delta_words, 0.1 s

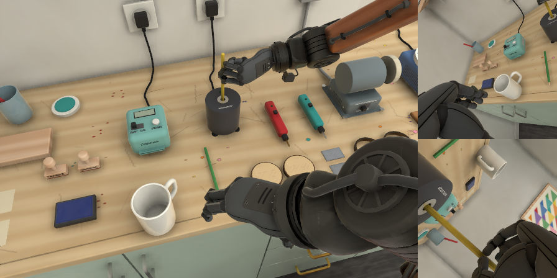R 8 454 550, -85 18 50, -51 0 -86, 0, tips 15 31 90, 16 46 91, 6 36 57, -8 30 52. L 40 377 155, 0 100 0, 85 0 -53, 81, tips 13 10 103, 18 -89 104, 3 -89 105, -11 -90 102. Camera 647, -3 79 61, 100 4 0

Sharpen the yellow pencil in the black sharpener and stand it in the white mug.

R right 1 down 13 near 1 open 1t501502499i501498499m500500501r500500500
